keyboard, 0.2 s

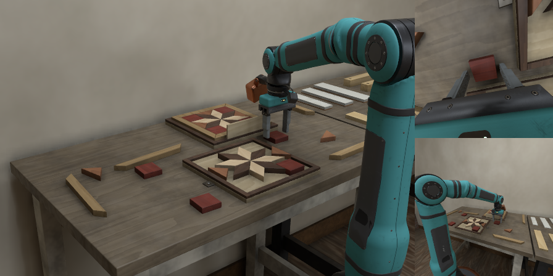R 213 587 1479, 0 100 0, -82 0 -58, 68. Base. Camera 615, 0 38 92, 100 0 0

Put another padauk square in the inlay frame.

> f2
